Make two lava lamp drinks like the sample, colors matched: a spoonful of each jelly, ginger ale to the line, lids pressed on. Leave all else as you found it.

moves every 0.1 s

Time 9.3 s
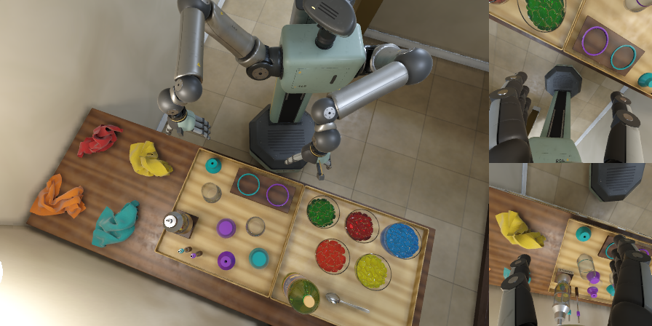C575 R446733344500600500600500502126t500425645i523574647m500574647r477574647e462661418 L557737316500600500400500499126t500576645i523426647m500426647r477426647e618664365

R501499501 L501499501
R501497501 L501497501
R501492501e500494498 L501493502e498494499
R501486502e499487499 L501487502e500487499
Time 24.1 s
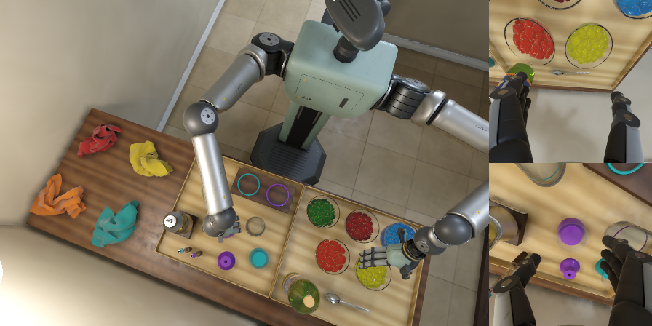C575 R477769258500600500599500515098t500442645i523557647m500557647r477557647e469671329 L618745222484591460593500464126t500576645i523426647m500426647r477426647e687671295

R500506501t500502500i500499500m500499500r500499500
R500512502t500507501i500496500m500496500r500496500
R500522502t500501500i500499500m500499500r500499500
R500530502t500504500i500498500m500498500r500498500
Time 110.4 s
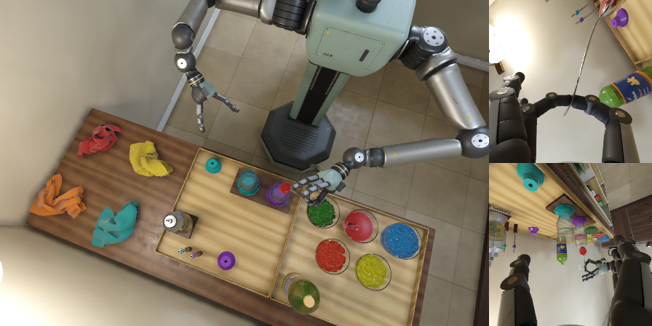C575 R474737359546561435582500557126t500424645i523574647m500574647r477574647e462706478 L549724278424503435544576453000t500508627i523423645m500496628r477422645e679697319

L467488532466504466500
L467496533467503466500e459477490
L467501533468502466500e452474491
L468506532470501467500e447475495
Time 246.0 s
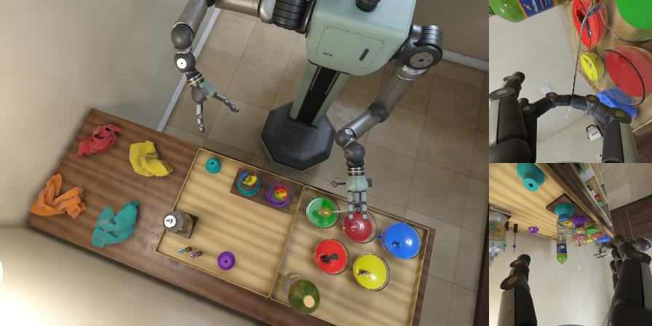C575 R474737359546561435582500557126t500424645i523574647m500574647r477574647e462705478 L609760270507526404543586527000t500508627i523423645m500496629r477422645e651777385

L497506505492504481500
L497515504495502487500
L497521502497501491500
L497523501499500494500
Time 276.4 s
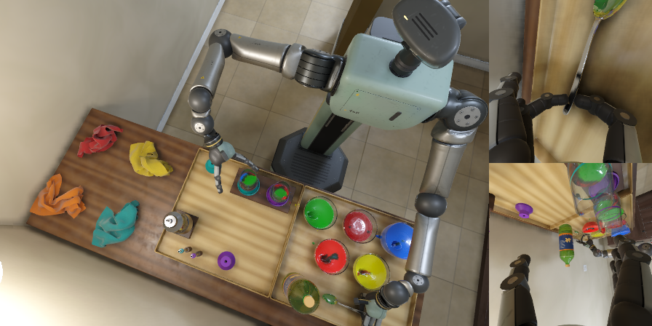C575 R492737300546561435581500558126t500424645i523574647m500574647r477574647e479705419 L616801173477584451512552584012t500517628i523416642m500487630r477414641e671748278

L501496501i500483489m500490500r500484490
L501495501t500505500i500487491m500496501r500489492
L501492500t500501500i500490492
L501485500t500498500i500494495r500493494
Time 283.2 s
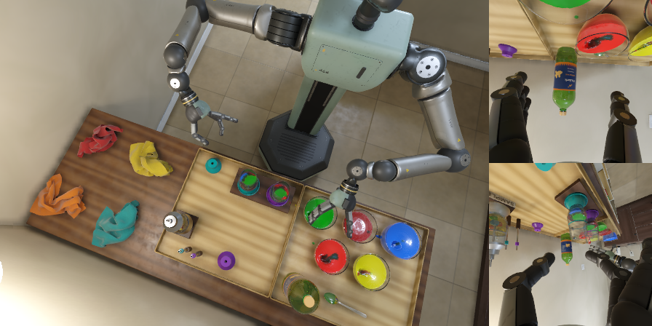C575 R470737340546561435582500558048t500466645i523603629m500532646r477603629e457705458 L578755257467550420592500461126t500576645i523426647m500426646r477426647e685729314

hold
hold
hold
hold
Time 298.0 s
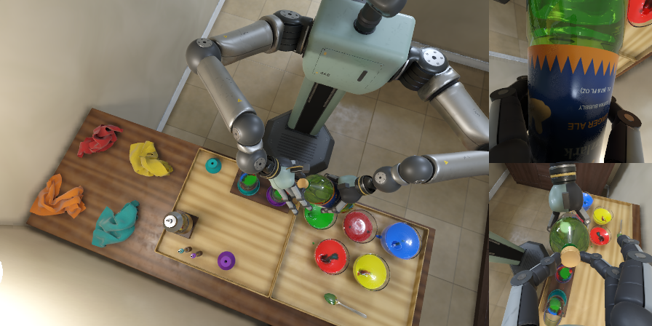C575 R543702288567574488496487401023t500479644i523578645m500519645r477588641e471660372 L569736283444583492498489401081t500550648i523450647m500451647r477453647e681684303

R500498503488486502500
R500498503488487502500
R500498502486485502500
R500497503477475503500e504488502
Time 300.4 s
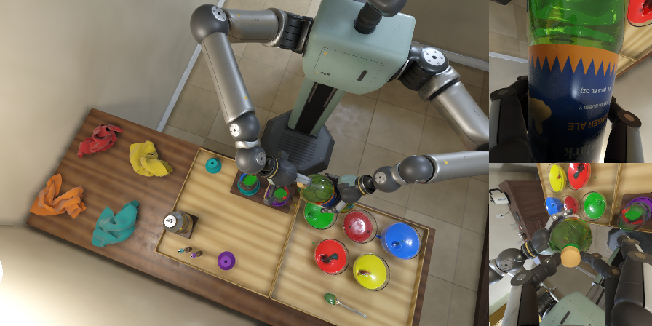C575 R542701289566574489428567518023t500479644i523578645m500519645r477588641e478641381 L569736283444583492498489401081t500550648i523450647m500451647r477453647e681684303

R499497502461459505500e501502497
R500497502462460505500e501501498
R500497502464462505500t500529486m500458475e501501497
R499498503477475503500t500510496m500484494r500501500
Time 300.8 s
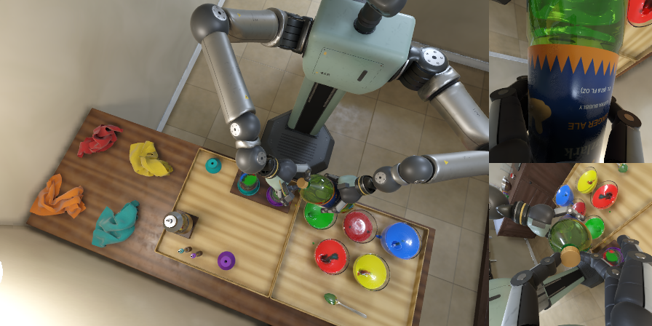C575 R542701288566574488434550445023t500479644i523578645m500520645r477588641e478640381 L569736283444583492498489401081t500550648i523450647m500451647r477453647e681684303

R499498503t500499500m500500501
hold
Rm500500499
Rt500500499m500500499r500499501
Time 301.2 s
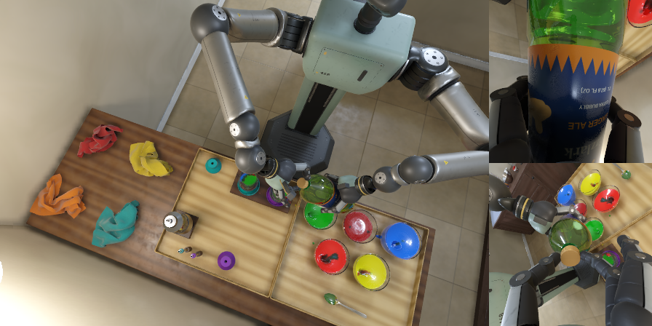C575 R542701289566574488435549442028t500476644i523578645m500522646r477588640e478640381 L569736283444583492498489401081t500550648i523450647m500451647r477453647e681684303

Rt500498500m500502499r500498502
Rt500493500i500508496m500507500r500504497
Rt500489500i500516491m500510500r500508494
Rt500491501i500517490m500508501r500509494
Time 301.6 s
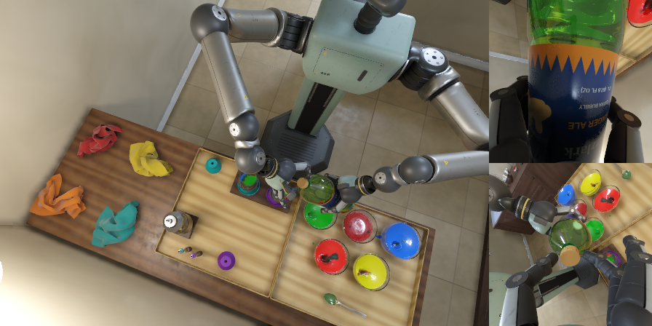C575 R542701289567574489435549442042t500469644i523588640m500529646r477592638e478640381 L569736283444583492498489401081t500550648i523450647m500451647r477453647e681684303

Rt500495501i500515490r500510492
Ri500510492r500508493
R500499503502503500500i500507494r500506495
R500499503515517498500r500504497
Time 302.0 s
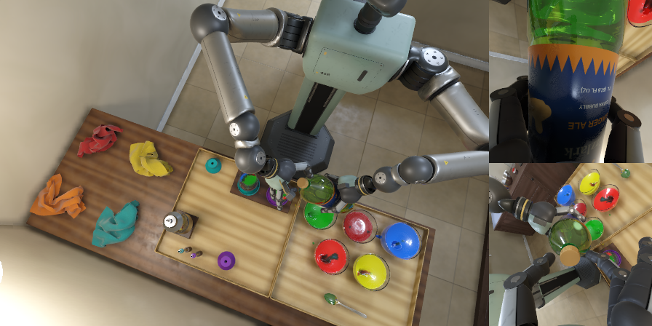C575 R542701289566574488433552447048t500466645i523601630m500532647r477601630e478640381 L569736283444583492498489401081t500550648i523450647m500451647r477453647e681684303

R500499503529532495500
R500498503536539494500
R500498503537540494500
R500498503537540495500
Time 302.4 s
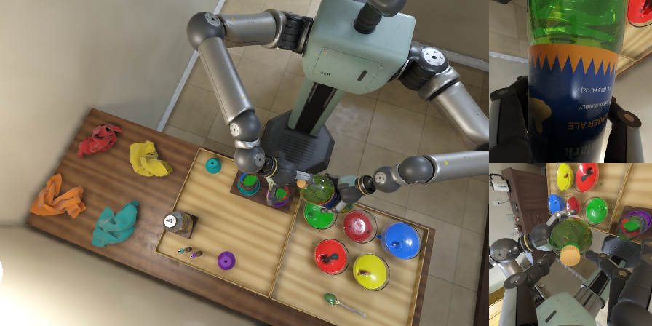C575 R542701289567573488430568522048t500466645i523602629m500532647r477602629e475645380 L569736283444583492498489401081t500550648i523450647m500451647r477453647e681684303

R501499503537540495500
R501499503537540495500
R501499503537541494500i500501500
R501498502537541494500
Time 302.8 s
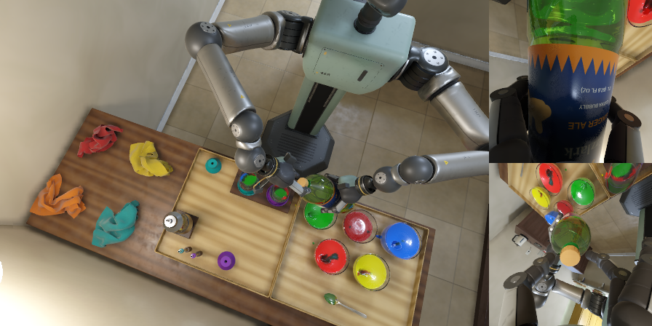C575 R542701289567574488471541587048t500466645i523603629m500532647r477602629e472651377 L569736283444583492498489401081t500550648i523450647m500451647r477453647e681684303

R500498503538541494500
R500498503537540495500
R501499503537540495500
R502499502538540494500
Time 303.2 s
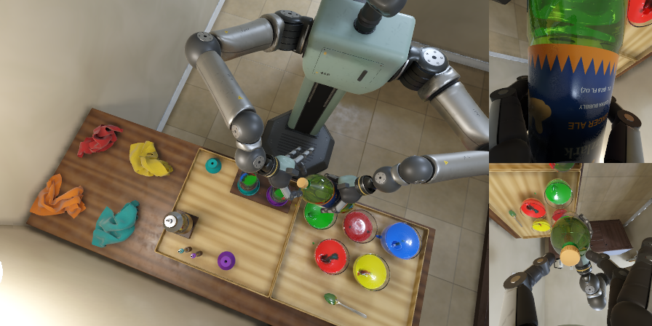C575 R542701289566574488531487594048t500466645i523603629m500532647r477602629e471657374 L569736283444583492498489401081t500550648i523450647m500451647r477453647e681684303

R501499502537540494500
R500498502537540494500
R500498503535537495500e503507492
R500499503522524497500
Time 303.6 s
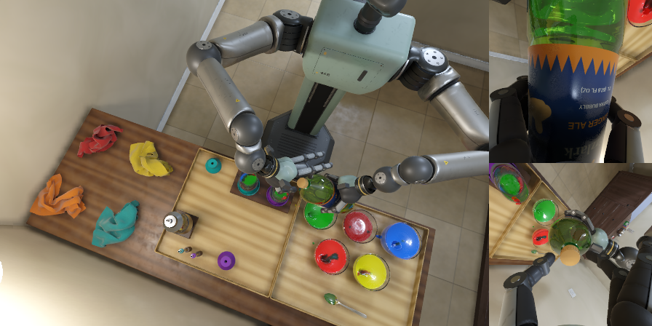C575 R542701289567574489569445546048t500466645i523603629m500532647r477602629e471661371 L569736283444583492498489401081t500550648i523450647m500451647r477453647e681684303

R501499503507509499500
hold
hold
R500498502515516498500
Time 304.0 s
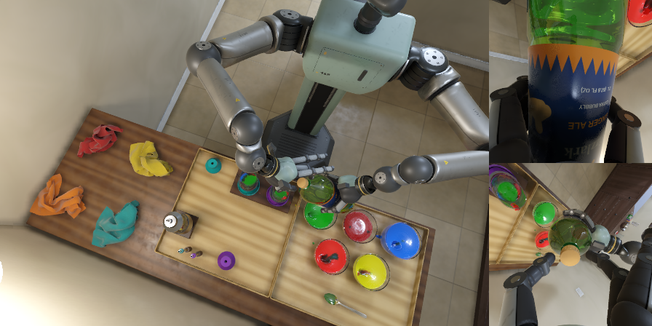C575 R542701289566574488572442539048t500466645i523603629m500532647r477602629e471662371 L569736283444583492498489401081t500550648i523450647m500451647r477453647e681684303

R500498502531533495500
R500499502537540494500e504505493
R500500502538541494500e503502496
R501498503537540494500e503499497
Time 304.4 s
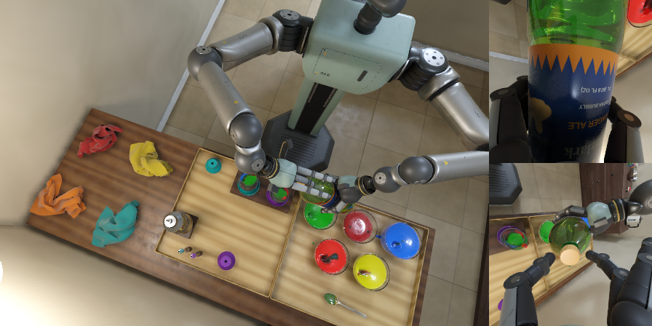C575 R542701288567574488565435460048t500466645i523603629m500532647r477602629e471664369 L569736283444583492498489401081t500550648i523450647m500451647r477453647e681684303

R501499503537541494500e503500496
R500499503537540495500e503499497
R500499503537540494500e503499497
R500499502538541494500e502502497
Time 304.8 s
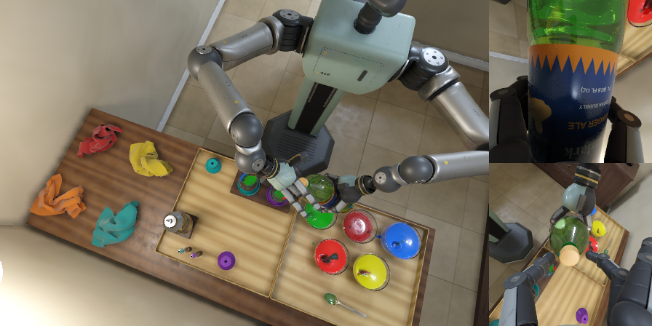C575 R542701288567574488517470406048t500466645i523603629m500532647r477602629e471664369 L569736283444583492498489401081t500550648i523450647m500451647r477453647e681684303

R500499502535538495500e503502496
R500499503522524497500
hold
hold
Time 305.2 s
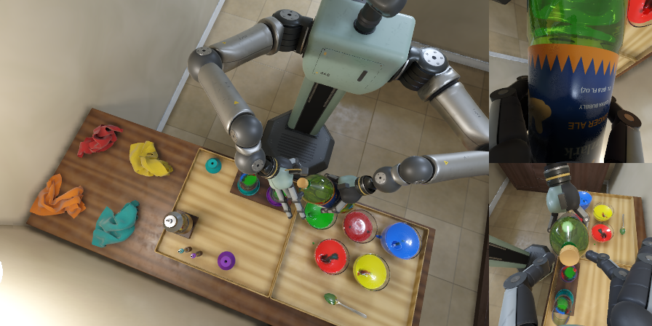C575 R542701288566574488487496401048t500466645i523603629m500532647r477602629e472665369 L569736283444583492498489401081t500550648i523450647m500451647r477453647e681684303

hold
hold
hold
hold
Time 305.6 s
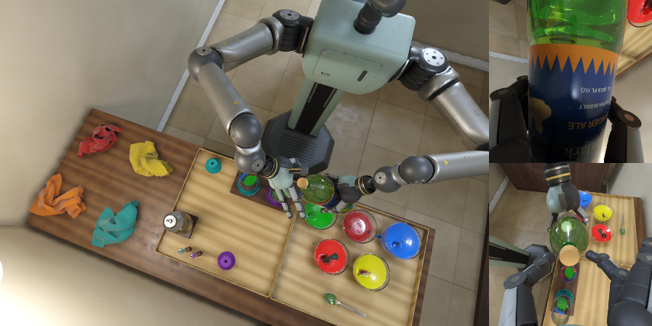C575 R542701288566574488488496401048t500466645i523603629m500532647r477602629e472665369 L569736283444583492498489401081t500550648i523450647m500451647r477453647e681684303

R501499502
hold
hold
hold
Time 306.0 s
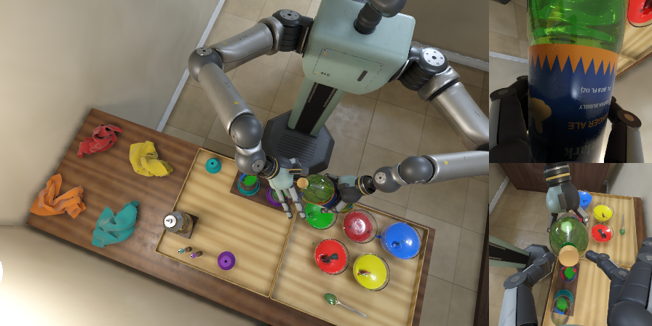C575 R542701288566574488488496401048t500466645i523603629m500532647r477602629e472665369 L569736283444583492498489401081t500550648i523450647m500451647r477453647e681684303

R501500504
R501502504500501500500
R502502504
R502502504t500502500m500498500
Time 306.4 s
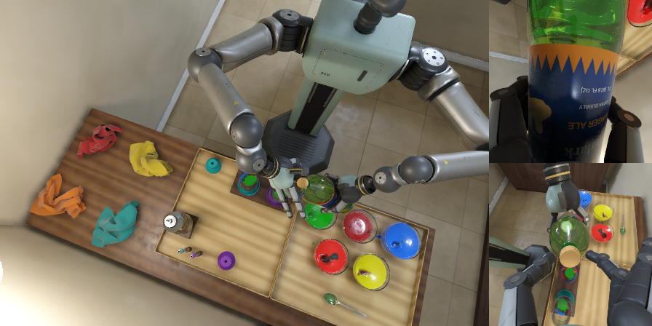C575 R543702289566574488487496401048t500466645i523603629m500532647r477602629e471666369 L569736283444583492498489401081t500550648i523450647m500451647r477453647e681684303

R501501503500500499500t500506500m500495500
R500499503m500495500
R500498503500500500500t500506500m500495500
Rt500506500m500495500
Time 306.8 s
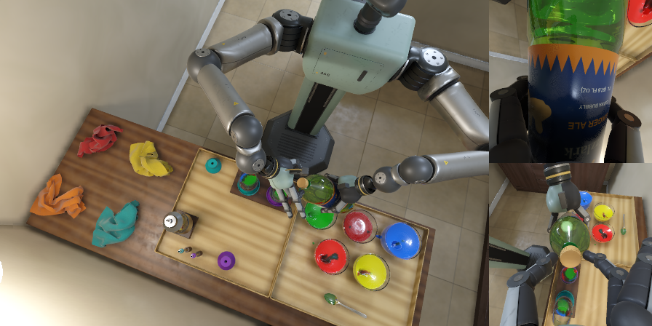C575 R543702289567574488487496401037t500472645i523603629m500527647r477602629e471666369 L569736283444583492498489401081t500550648i523450647m500451647r477453647e681684303

Rt500506500m500495500
Rt500506500m500495500
Rt500506500m500495500
Rt500506500m500495500
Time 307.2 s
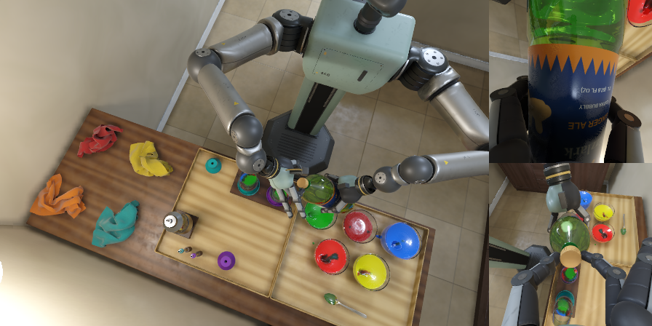C575 R543702289567574488487496401028t500477645i523603629m500523647r477602629e471666369 L569736283444583492498489401081t500550648i523450647m500451647r477453647e681684303

Rt500508497i500499501m500488496
Rt500523490i500497503m500466483r500497502
Rt500535480i500494505m500450465r500494505
R500499503497497500500t500537477i500493506m500447460r500494505
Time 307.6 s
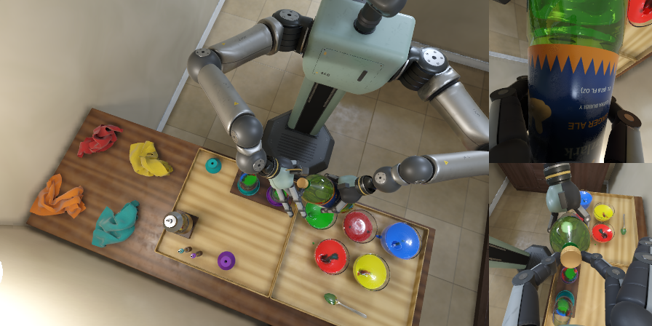C575 R543702289567574488487496401023t500480645i523599633m500521646r477598633e471666369 L569736283444583492498489401081t500550648i523450647m500451647r477453647e681684303

R500498503484484502500t500538477i500493505m500447460r500494505
R500498503471469505500i500494505r500494505
R500497503464461506500i500493505r500493505e503485504
R500498503463460506500i500493504r500494504
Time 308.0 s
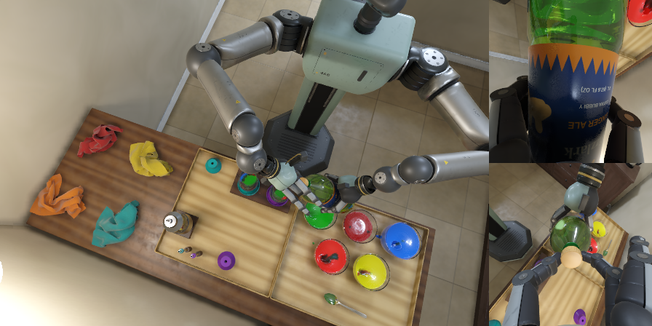C575 R543702289567574488532457416023t500480644i523591638m500521646r477591638e471663371 L569736283444583492498489401081t500550648i523450647m500451647r477453647e681684303

R500498503463460505500
R500498504463460505500t500536478i500495503r500496502
R500498503463461506500i500494503r500496502
R500498503463460506500i500493503r500496502e505485504
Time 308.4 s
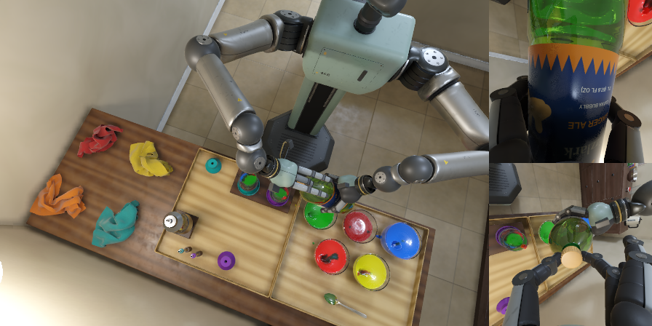C575 R543702289567573488571432481023t500480644i523584643m500521646r477586642e471659374 L569736283444583492497488401081t500550648i523450647m500451647r477453647e681684303

R500498504463460506500i500496502r500495503
R500498504463461506500i500496502r500495502
R500498504463461506500
R499498504464460506500
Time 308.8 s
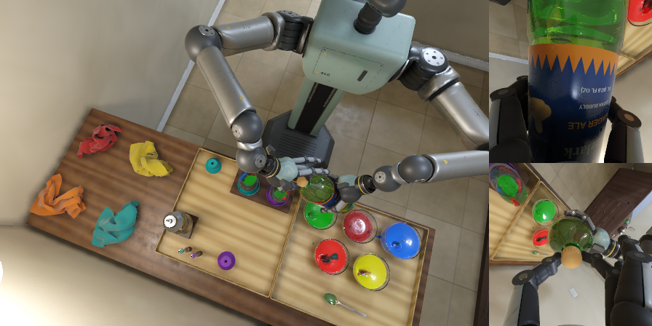C575 R543702289567573488565450558023t500480644i523579645m500521646r477580644e472653377 L569736283444583492497488401081t500550648i523450647m500451647r477453647e681684303

R499499504464460506500r500497501
R500499503463461506500e506486504
R500499504463460506500
R500498504463460506500
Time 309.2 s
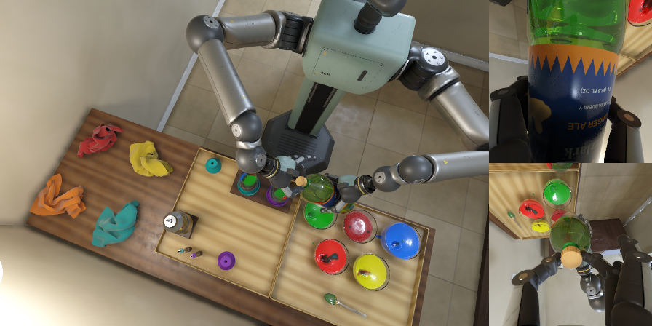C575 R543702289567574489517499598023t500480644i523578645m500521646r477578645e474647379 L569736283445583492497488401081t500550648i523450647m500451647r477453647e681684303

R500499503463461505500
R500499503463461505500
R499500503463461506500
R499499502463460506500
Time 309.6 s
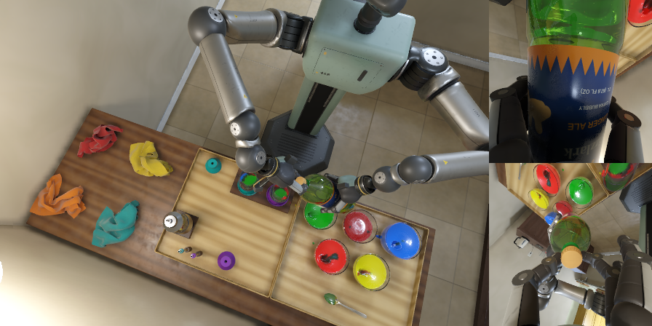C575 R542702289567574488460549577023t500481644i523578645m500521646r477578645e476643381 L569736283445583492497488401081t500550648i523450647m500451647r477453647e681684303

R500499502464460506500e505497497
R500499502463460505500
R500499502463461505500e501501497
R499498503465463505500e500503497
